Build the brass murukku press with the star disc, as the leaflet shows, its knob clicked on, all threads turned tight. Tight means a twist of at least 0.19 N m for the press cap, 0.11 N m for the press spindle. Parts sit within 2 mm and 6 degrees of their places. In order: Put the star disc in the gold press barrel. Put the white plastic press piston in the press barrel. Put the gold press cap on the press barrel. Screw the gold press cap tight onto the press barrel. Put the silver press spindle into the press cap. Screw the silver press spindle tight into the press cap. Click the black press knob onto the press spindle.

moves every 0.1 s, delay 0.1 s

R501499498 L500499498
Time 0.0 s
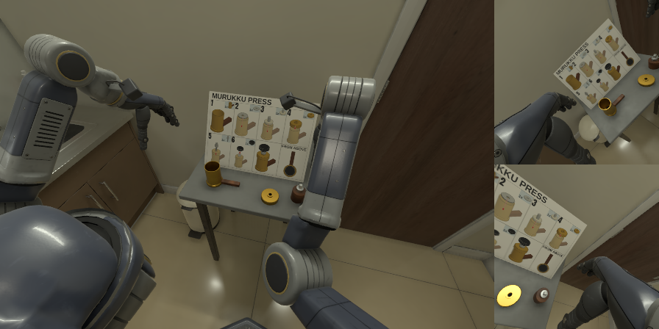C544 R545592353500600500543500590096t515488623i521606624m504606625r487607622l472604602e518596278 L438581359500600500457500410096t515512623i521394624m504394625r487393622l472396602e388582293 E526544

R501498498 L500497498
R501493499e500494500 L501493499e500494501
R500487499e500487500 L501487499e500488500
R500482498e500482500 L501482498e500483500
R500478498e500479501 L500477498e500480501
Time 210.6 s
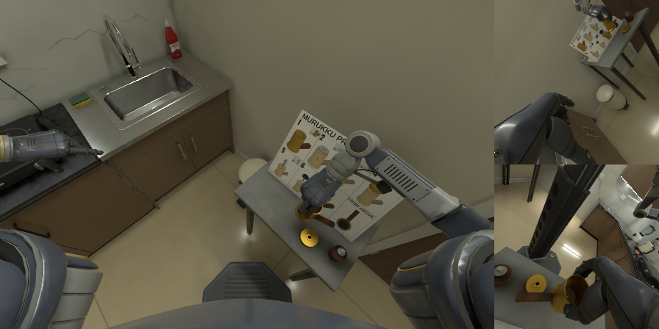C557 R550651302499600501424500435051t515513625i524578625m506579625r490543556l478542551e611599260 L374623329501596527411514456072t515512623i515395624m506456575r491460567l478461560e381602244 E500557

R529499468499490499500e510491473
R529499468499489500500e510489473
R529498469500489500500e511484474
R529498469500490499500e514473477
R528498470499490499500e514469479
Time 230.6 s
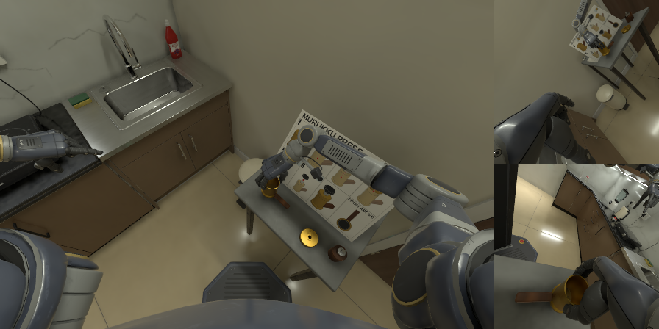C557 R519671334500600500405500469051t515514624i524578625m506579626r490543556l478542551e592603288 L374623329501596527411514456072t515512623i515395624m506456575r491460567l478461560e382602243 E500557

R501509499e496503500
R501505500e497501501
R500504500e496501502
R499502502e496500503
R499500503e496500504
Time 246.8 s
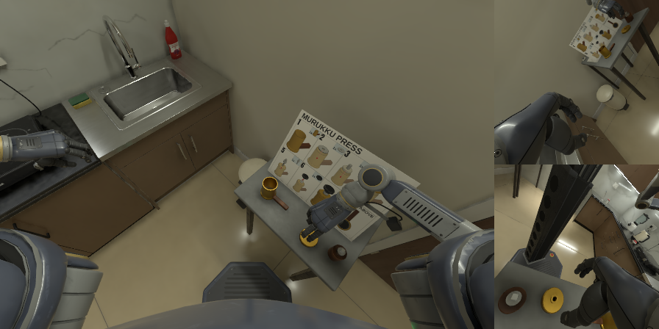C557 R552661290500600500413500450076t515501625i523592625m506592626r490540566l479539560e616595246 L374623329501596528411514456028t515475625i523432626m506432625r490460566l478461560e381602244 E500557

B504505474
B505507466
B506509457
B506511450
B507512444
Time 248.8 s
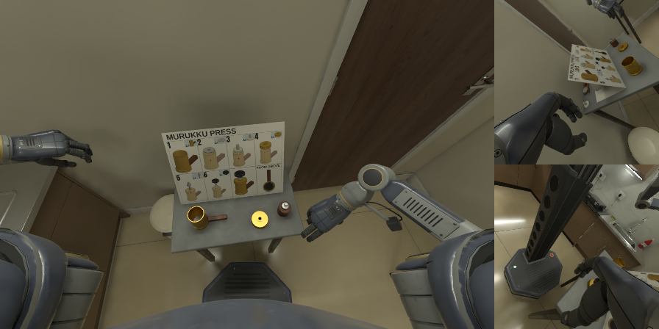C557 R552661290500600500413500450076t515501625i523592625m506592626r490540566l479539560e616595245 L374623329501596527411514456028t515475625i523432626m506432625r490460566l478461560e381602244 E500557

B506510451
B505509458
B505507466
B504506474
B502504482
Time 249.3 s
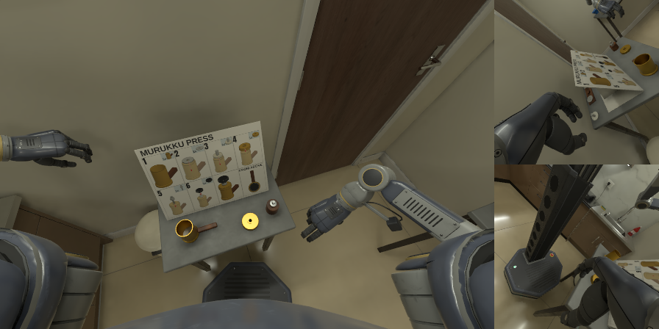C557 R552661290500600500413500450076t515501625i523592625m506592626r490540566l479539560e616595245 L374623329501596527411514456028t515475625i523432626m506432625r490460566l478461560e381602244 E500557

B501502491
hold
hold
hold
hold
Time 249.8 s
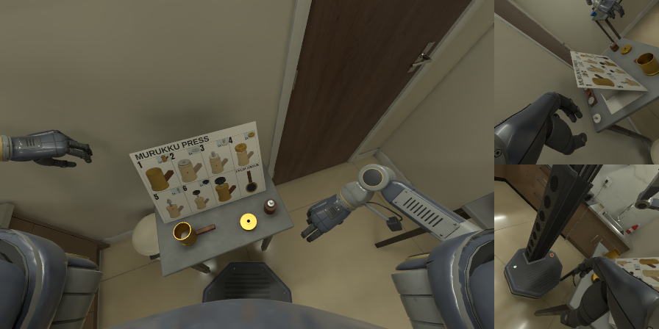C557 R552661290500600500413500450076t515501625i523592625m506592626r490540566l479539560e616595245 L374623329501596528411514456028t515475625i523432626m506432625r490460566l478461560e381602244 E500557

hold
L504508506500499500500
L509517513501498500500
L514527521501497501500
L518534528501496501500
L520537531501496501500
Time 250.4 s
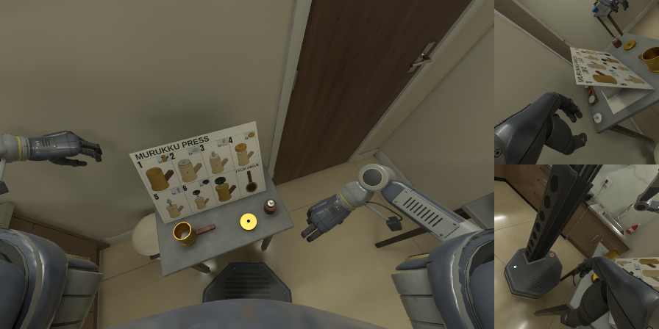C557 R552661290500600500413500450076t515501625i523592625m506592626r490540566l479539560e616595246 L378632336500596528413513453028t515475625i523432626m506432625r490460566l478461560e385607248 E500557

L519538531502496501500e511512514
L519538531502496501500e511510515
L519538531502496501500e512510517
L519538531502496501500
L518538529502496501500
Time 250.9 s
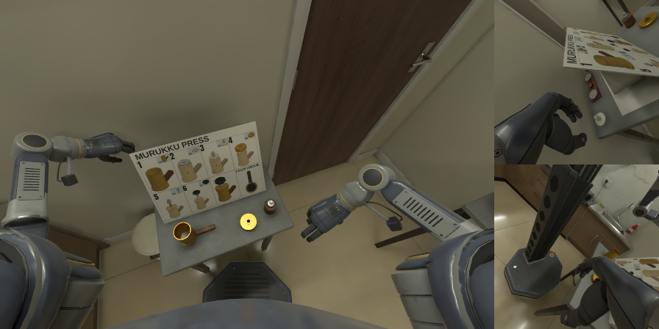C557 R552660290500600500413500450076t515501625i523592625m506592626r490540566l479539560e616595245 L388653354496595530416513447028t515475625i523432626m506432625r490460566l478461560e392613257 E500557

L517534525502497501500
L515530520501498500500
L513527516501498500500
L513526514
L512523511
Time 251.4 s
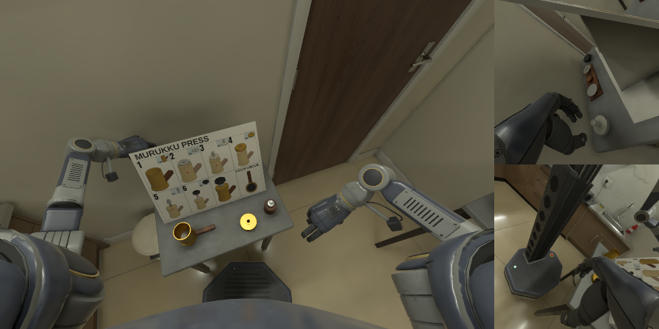C557 R552660290500600500413500450076t515501625i523592625m506592626r490540566l479539560e616594245 L396671366494595531418514444028t515475625i523432626m506432625r490460566l478461560e398615267 E500557

L509518508
L505510504
hold
hold
hold
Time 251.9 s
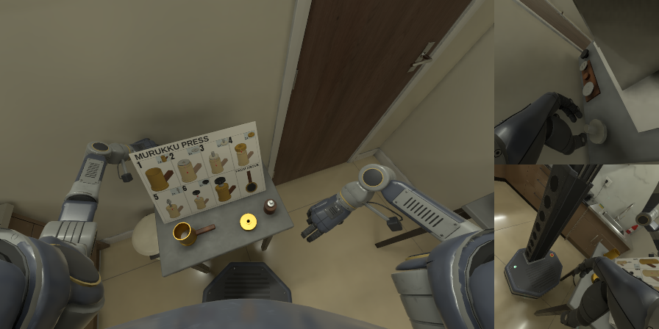C557 R552660290500600500413500450076t515501625i523592625m506592626r490540566l479539560e616594245 L399678369494595531419514444028t515475625i523432626m506432625r490460566l478461560e400616270 E500557

hold
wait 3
L500499500
hold
hold
hold
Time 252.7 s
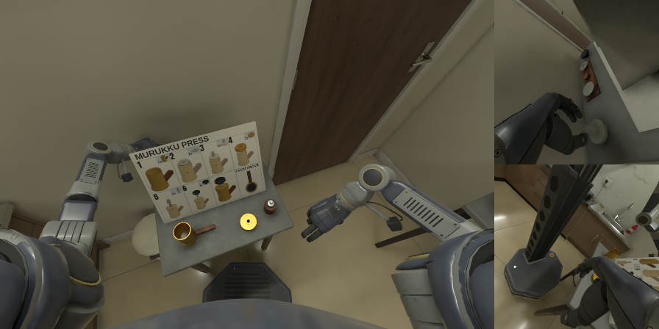C557 R552660290500600500413500450076t515501625i523592625m506592626r490540566l479539560e616594245 L399678370494595532419514444028t515475625i523432626m506432625r490460566l478461560e400616270 E500557

L499505498
L499511498
L500513498
L499512498
L500507499
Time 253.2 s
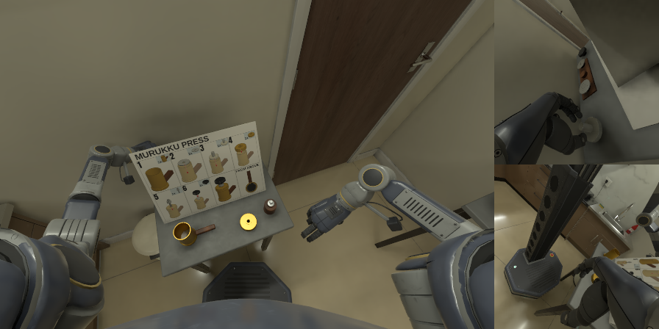C557 R552660290500600500413500450076t515501625i523592625m506592626r490540566l479539560e616594245 L399683369494595531419514444028t515475625i523432626m506432625r490460566l478461560e402616272 E500557

L500502499
hold
hold
Lt500495500i500505500m500505500
Lt500494500i500506500
Lt500494500i500506500m500505500
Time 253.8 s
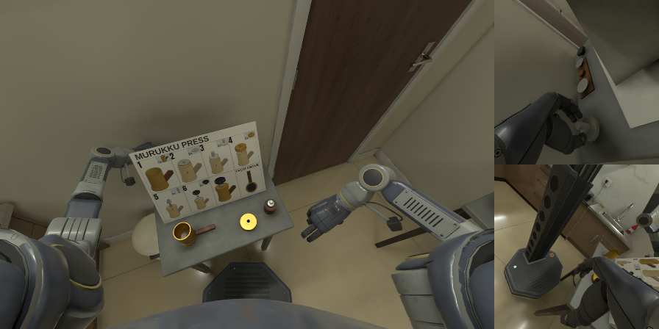C557 R552660290500600500413500450076t515501625i523592625m506592626r490540566l479539560e616594245 L399684369494595531419514444021t515471625i524435626m506435626r490460566l478461560e402616272 E500557

Lt500495500i500506500m500506500
Lt500495500i500506500m500505500
Lt500495500i500506500m500506500
Lt500499500i500502500m500506500
Li500501499m500506499
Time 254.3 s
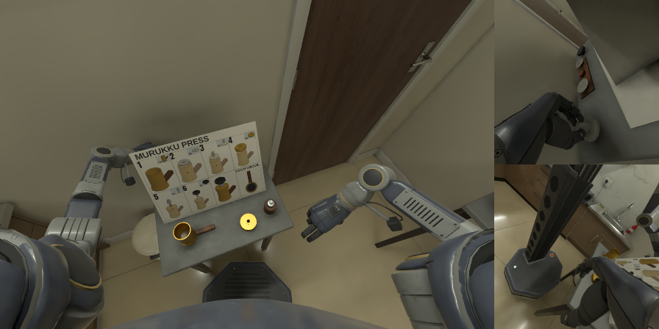C557 R552660290500600500413500450076t515501625i523592625m506592626r490540566l479539560e616594245 L399684369494595532419514444010t514467625i524442626m506442626r490460566l478461560e402616272 E500557

Lt501493498i499504498m500502498
Lt501488497i499506498m500502498r500499498l501499498
Lr500500497
Ll501500497
Lm500504498r500500497l500500498
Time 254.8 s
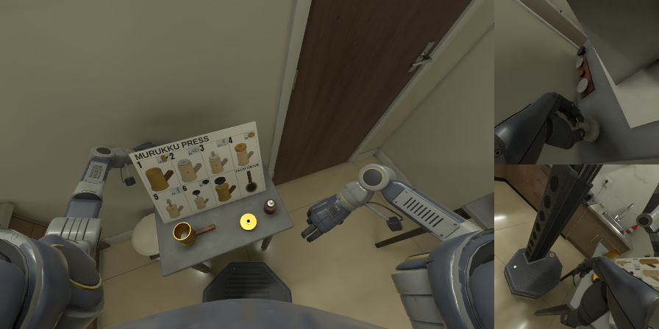C557 R552660290500600500413500450076t515501625i523592625m506592626r490540566l479539560e616594245 L399684369494595531419514444009t514466625i524442626m506442626r490460563l479460557e402616272 E500557

Li499506498r500500497l500500498
hold
L500497499t502490497r500500497l501499498
L500489499e494496497
L498480498r500500497l500499498
L489476492
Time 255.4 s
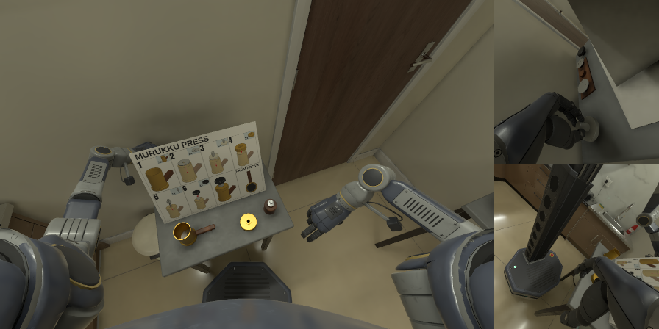C557 R552661290500600500413500450076t515501625i523592625m506592626r490540566l479539560e616594245 L399681369494595531418514444009t515466625i524442626m507443625r491460559l479459554e400615270 E500557

L479476484t502489497i498506498r499499498l500500498
L469477477t502488496i498507498m499504498
L463478473t502487496m499505498l500499498
L464477471i499508498r500499499
L469476472
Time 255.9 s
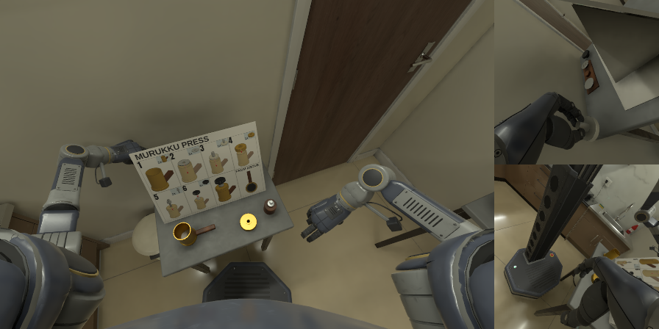C557 R552661290500600500413500450076t515501625i523592625m506592626r490540566l479539560e616595245 L384669359494595532419514444008t515465625i524442626m506443625r490459557l478459552e394614260 E500557

L480479476r500499499e490495483
L490484482
L496491490
hold
hold
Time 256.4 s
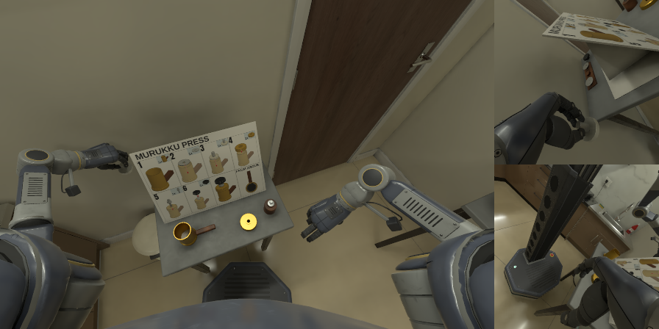C557 R552661290500600500413500450076t515501625i523592625m506592626r490540566l479539560e616595245 L376661350494595532419514444008t515465625i525442626m506443625r490458556l478458551e391613255 E500557

L501499500
hold
B499499504
B499497512
Li497509497m500504498r500499499 B498495522
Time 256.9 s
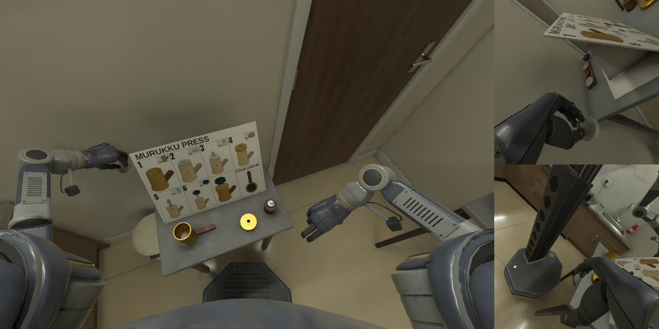C557 R552661290500600500413500450076t515501625i523592625m506592626r490540566l479539560e616595246 L376661350494595531419514444008t515465625i525442626m506443625r490458556l478458551e391613253 E500557

B497493530
B495492538
B494490545
B494488552
B494486559
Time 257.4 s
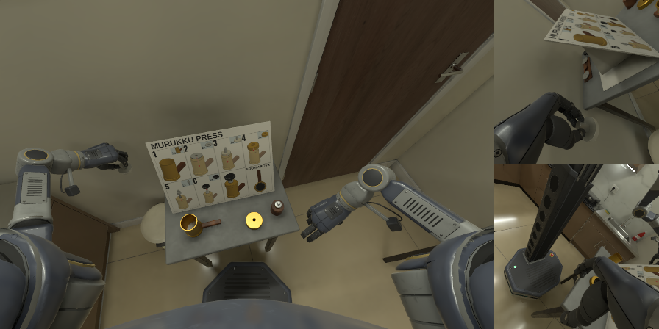C557 R552661290500600500413500450076t515501625i523592625m506592626r490540566l479539560e616595247 L376661350494595531419514444008t515465625i524442626m506443625r490457556l478458551e391613252 E500557

B493485565
B492484570
B492483574
B492482577
B492481579
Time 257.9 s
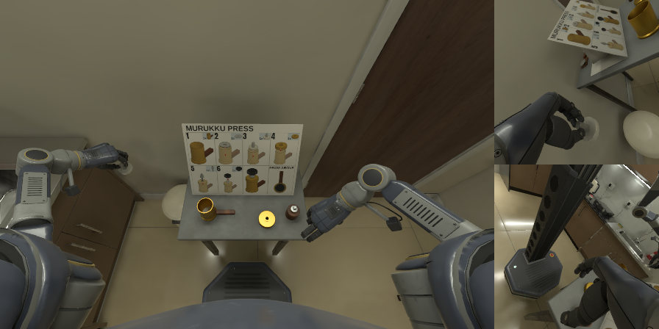C557 R552661290500600500413500450076t515501625i523592625m506592626r490540566l479539560e616595248 L376661350494595531419514444008t515465625i524442626m506443625r490457556l478458551e391613251 E500557

B491481581
B491481582
B492481582
B492482580
B492482577
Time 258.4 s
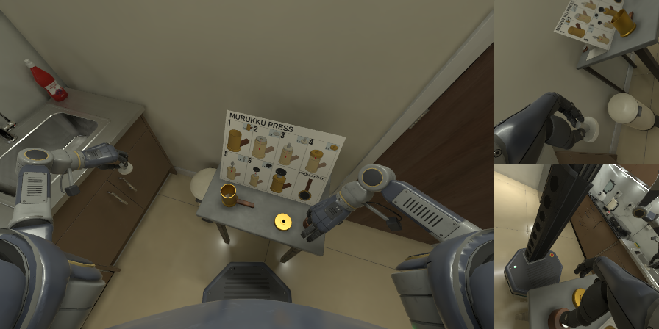C557 R552661290500600500413500450076t515501625i523592625m506592626r490540566l479539560e616595249 L376661350494595532419514444008t515465625i524442626m506443625r490457556l478458551e391613251 E500557

B492483574
B493484570
B493485565
B493486560
B494488553
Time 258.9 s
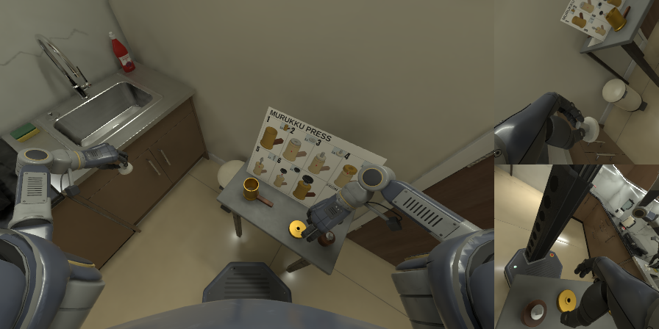C557 R552661290500600500413500450076t515501625i523592625m506592626r490540566l479539560e616595248 L376661350494595531419514444008t515465625i524442626m506443625r490457556l478458551e391613252 E500557

B495490546
B496491538
Lt501487496m500503499 B496493530
B497495522
B498497514
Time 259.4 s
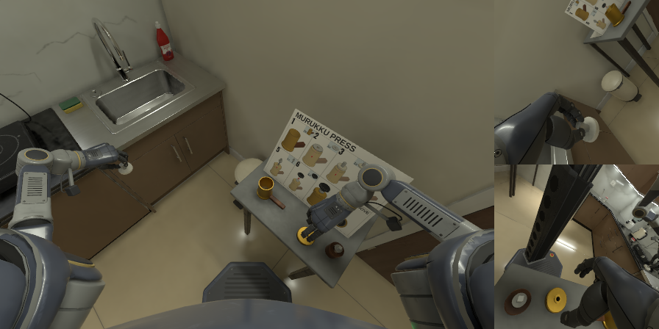C557 R552661290500600500413500450076t515501625i523592625m506592626r490540566l479539560e616595246 L376661350494595531419514444008t514465625i524442626m506443625r490457556l478458551e391613254 E500557

hold
hold
L502499499 B500500500
L511499498500501500500
L522499496500502500500
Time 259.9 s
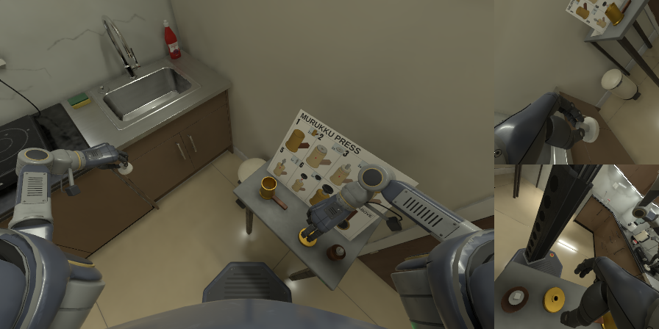C557 R552661290500600500413500450076t515501625i523592625m506592626r490540566l479539560e616595245 L377661350494595531418514444008t514465625i524442626m506443625r490457556l478458551e392614254 E500557

L536498495500503500500
L545498494499505499500
L550498494499505499500e513512491
L551498494499505499500e514512491
L552498494500505499500e515512493
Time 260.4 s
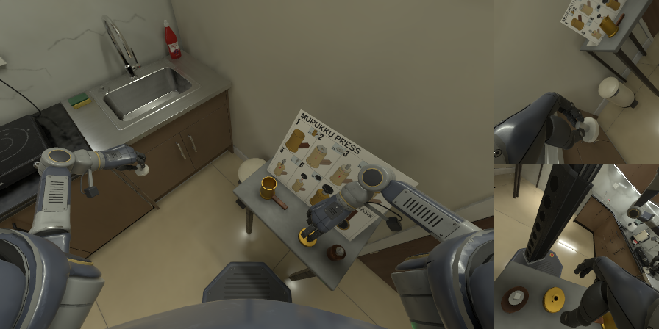C557 R552661290500600500413500450076t515501625i523592625m506592626r490540566l479539560e616595245 L399660348497595531415514450008t514465625i524442626m506443625r490457556l478458551e399621248 E500557

L552499494500505499500
L551498494499505499500
L551498494499505499500
L551498495500505499500e513507500
L551499495500506499500
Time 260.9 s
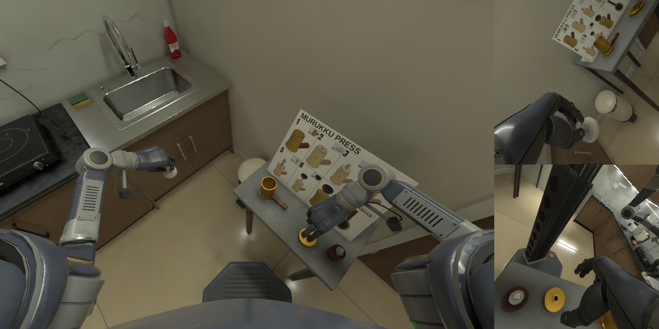C557 R552661290500600500413500450076t515501625i523592625m506592626r490540566l479539560e616595245 L427660345502595530410515458008t514465625i524442626m506443625r490457556l478458551e408626246 E500557

L551499494499506499500
L551499493499505499500t503488496i498510496
L551498494500505499500
L551498494500505499500e508503508
L551498494500505499500e505502510
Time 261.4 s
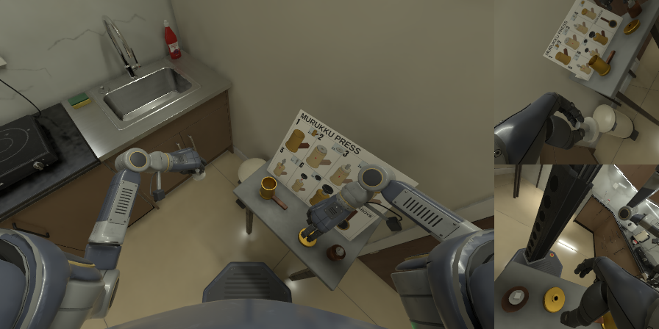C557 R552661290500600500413500450076t515501625i523592625m506592626r490540566l479539560e616595245 L456659342506596529407516467008t514466625i524442626m506443625r490457556l478458551e414629249 E500557

L550499494500505499500
L550499494499505499500
L550498494499505499500
L550498495500505499500
L551498494500505499500
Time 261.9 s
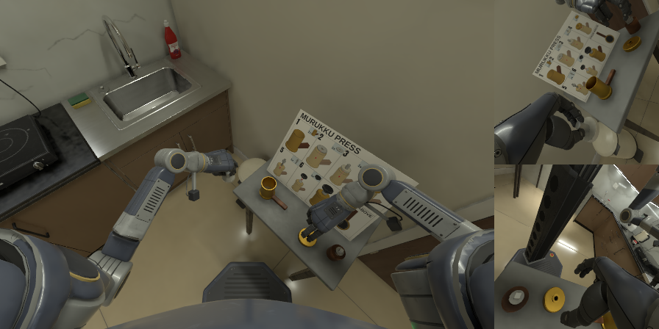C557 R552661290500600500413500450076t515501625i523592625m506592626r490540566l479539560e616595245 L484659339509596526404516476008t514466624i524442626m506443625r490457556l478458551e417629258 E500557

L550498494500505499500
L549498494500505499500
L547498495500504499500e510492531
L541500495500504499500e511492528
L527505496e509495516
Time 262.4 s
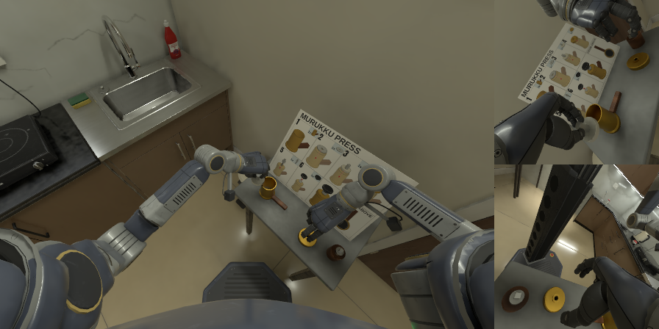C557 R552661290500600500413500450076t515501625i523592625m506592626r490540566l479539560e615595245 L511658337512596524403516484008t514466624i524442626m506443625r490457556l478458551e422626274 E500557

L513508498501501499500e506499505
L503506498
L499502499
hold
hold
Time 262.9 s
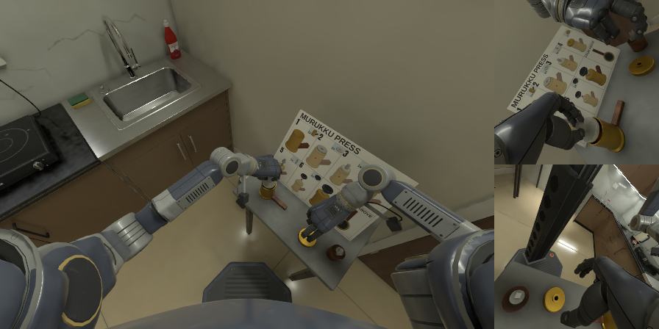C557 R552661290500600500413500450076t515501625i523592625m506592626r490540566l479539560e615595245 L517661336513596525402517486008t514466624i524442626m506443625r490457556l478458551e424626275 E500557

hold
hold
hold
L498499498
hold
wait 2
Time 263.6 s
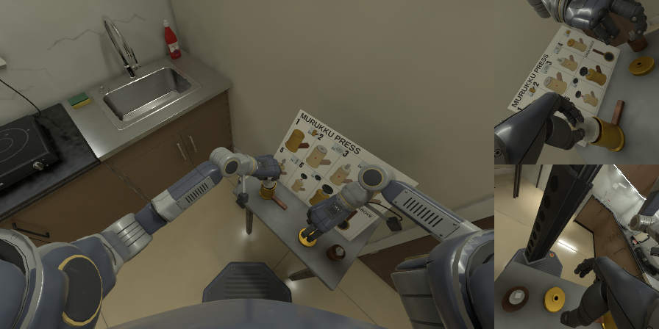C557 R552661290500600500413500450076t515501625i523592625m506592626r490540566l479539560e615595245 L516661336514596525402517486008t514466624i524442626m506443625r490457556l478458551e424626275 E500557

L499503499
L500508499
L500510499
L500511499
L499514499
L499514498t502490498i499507498m500502499
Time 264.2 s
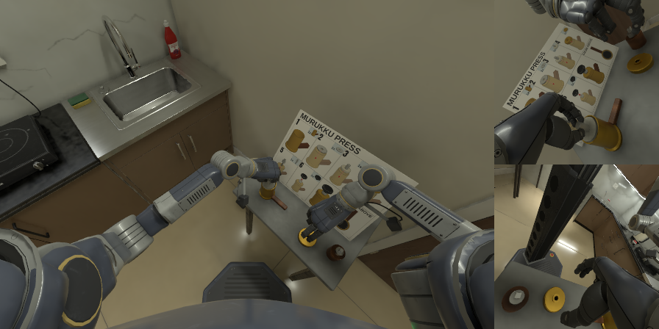C557 R552661290500600500413500450076t515501625i523592625m506592626r490540566l479539560e615595245 L517667336514596525402517486008t514466624i524442626m506443625r490457556l478458551e424627273 E500557

L499509498t501497499i500502499m500501499
Lt500501500i500499500m500499500
Lt500502500i499498500m500498500
Lt500503500i499497500m500496500
Lt500504500i500496500m500495500
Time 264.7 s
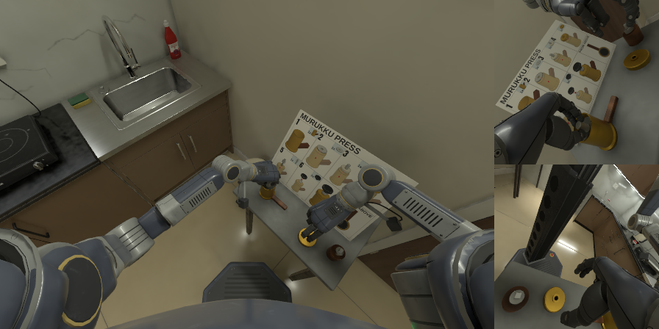C557 R552661290500600500413500450076t515501625i523592625m506592626r490540566l479539560e615595245 L516670336514596525402517486012t514468625i524440626m506442625r490457556l478458551e425627273 E500557

Li500494500m500494500r500502504l500502504
Li500496499r500501503l500501503
Lt501501500r500502507l501502506
Lr500501504l500500503
Ll500500503
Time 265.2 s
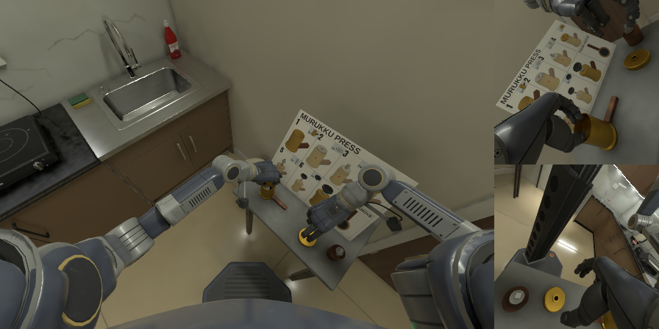C557 R552661290500600500413500450076t515501625i523592625m506592626r490540566l479539560e615595245 L516670336514596525402517486021t514471625i523435625m506435625r490459561l478460556e425627273 E500557

Lr500500502l500500502
Lr500500502
Lt501501499r500500502
Lr500500502l500500501
L499498499t501502500r500500502
L498490499499500500500
L496482500498499498500t500508500i500495500m500494500l501501501
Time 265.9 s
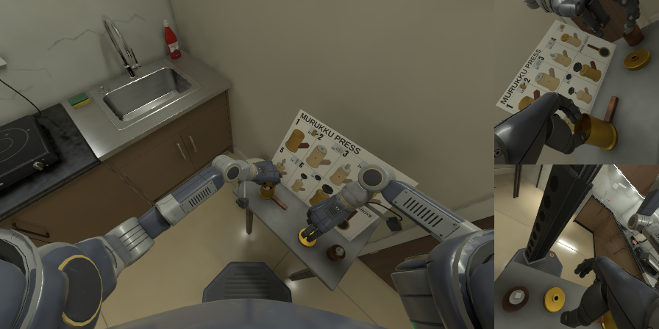C557 R552661290500600500413500450076t515501625i523592625m506592626r490540566l479539560e615595245 L516668336513596524402517486022t516472624i523435625m506435625r490460566l478460559e425627273 E500557

L490481502492495493500t500514500i500486500m500486500
L482485504486490489500t499520500i500479500m500479500
L477489505482488486500t500524500i500475500m500475500
L476492505481487484500t500522500i500478500m500478500
L475493505480486484500
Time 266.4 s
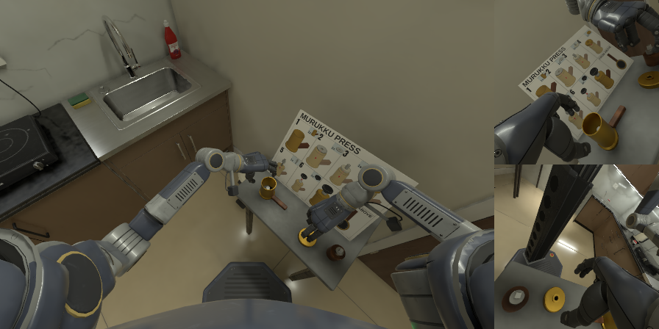C557 R552661290500600500413500450076t515501625i523592625m506592626r490540566l479539560e616595245 L508661338532595503412531464077t515499624i524406625m506407626r490460566l479461560e423629267 E500557

L475493505480486484500t500507500
L476494504480487484500
L477497504480487485500
L479500503480486485500
L482503503480486484500
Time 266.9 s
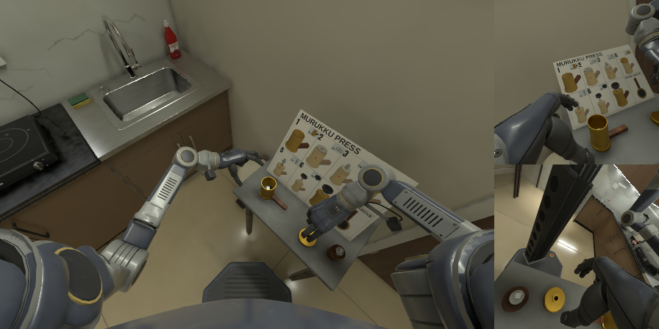C557 R552661290500600500413500450076t515501625i523592625m506592626r490540566l479539560e616595245 L497658340560578482436533430090t515506624i524401625m506401626r490460566l479461560e424631259 E500557

L486507502481487484500e504503490
L488511501481487484500e504503490
L491515500480486485500
L495519500480486485500
L497521499481487485500
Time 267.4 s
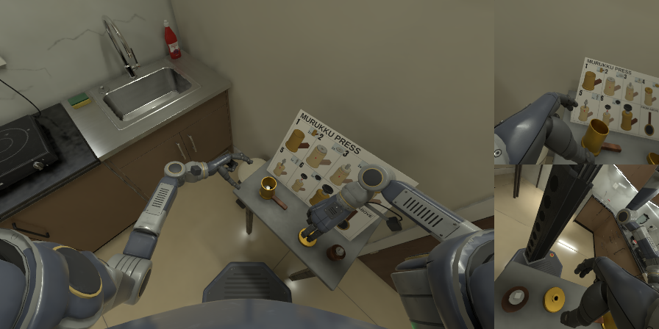C557 R552661290500600500413500450076t515501625i523592625m506592626r490540566l479539560e616595245 L492664341585548478466517408090t515506624i524401625m506401626r490460566l479461560e428633254 E500557

L498521498482488485500
L499517498486490488500
L499512498490493492500
L499505499495496496500
L499501499
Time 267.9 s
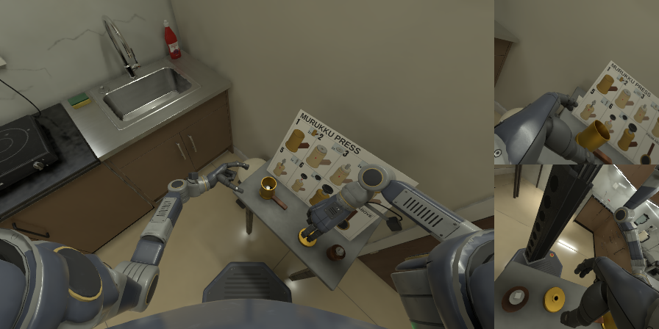C557 R552661290500600500413500450076t515501625i523592625m506592626r490540566l479539560e616595245 L492671341595525484483500401090t515506624i524401625m506401626r490460566l479461560e432634251 E500557

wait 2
Lm500501500
Lt500501500i498498500m499514498
Lt500504499i495496499m499542483
Lt500505499i493495499m500552460
Lt500505499i494496499m501538454
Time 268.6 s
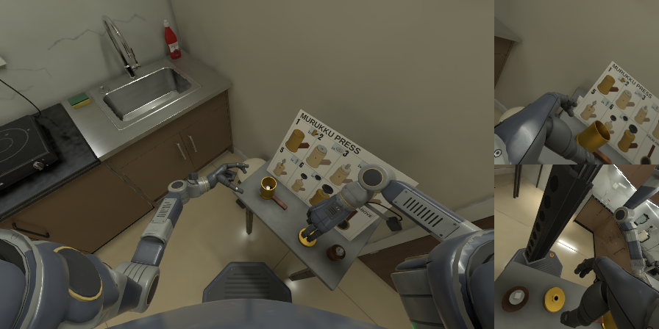C557 R552661290500600500413500450076t515501625i523592625m506592626r490540566l479539560e616595245 L492671341595525484483500401076t515509624i519396625m505441609r490460566l479461560e432634251 E500557

Li496498499m501516467
hold
Lm500501495
hold
R499504499 L504502498t500492501i500508500
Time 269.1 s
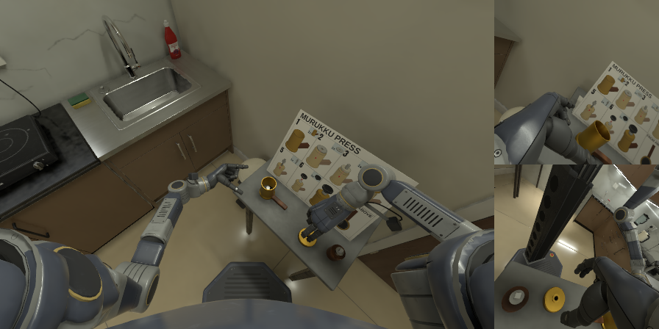C557 R552661290500600500413500450076t515501625i523592625m506592626r490540566l479539560e616595245 L492671341595525484483500401070t515512623i515398625m506457575r490460566l479461560e432634251 E500557

R499513499 L511506497t500489501i500511500
R498521500 L519512496t500490501i500510500
R498526501 L526516495t500491501i500504501m500500499l500500499
R498529501 L527516495t500497500i500501500m500500499l500499500
R499530500 L522512495t500494501i500507501
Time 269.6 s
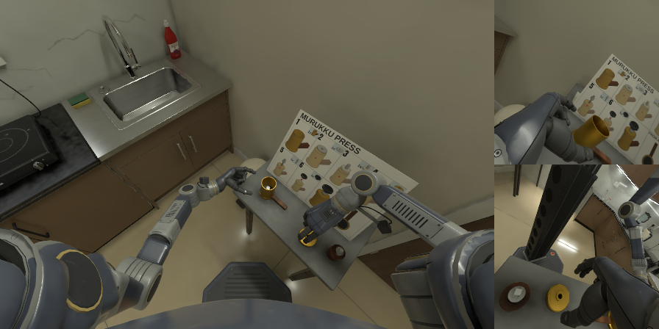C557 R551672290500600500413500450076t515501625i523592625m506592626r490540566l479539560e613600246 L503678339595525483483500401051t515498625i515409626m506457574r490460566l479461559e433634254 E500557

R499527500 L517508496t501487501i501516500m500500497r500500497l500500498
R498522500 L515506497t500500499i500498500m500500501r499500500l500501500
R498515500 L514505497t500503499m500500501r500500501
L514504497l500500501
L513503496
